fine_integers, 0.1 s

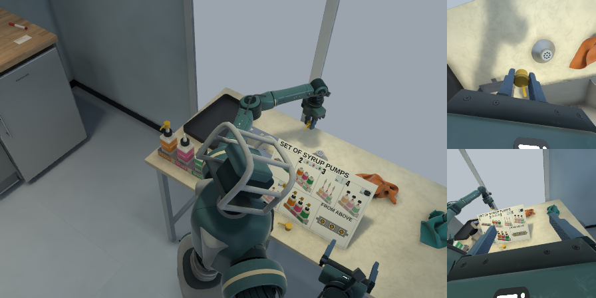R 320 -211 444, 64 73 -23, 75 -67 -3, 110. L 492 548 189, 0 0 -100, 32 -95 0, 28. Base. Camera -126 -648 1420, 12 66 -74, 99 -17 1
32020,-21089,44378,-19406,-8393,-15196,11000,49175,54820,18948,30996,5070,-15,2779,0,0,0

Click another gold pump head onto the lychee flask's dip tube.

32013,-21092,44372,-19405,-8395,-15195,11000,49677,53458,22885,31055,4752,-161,1964,2,-1,0
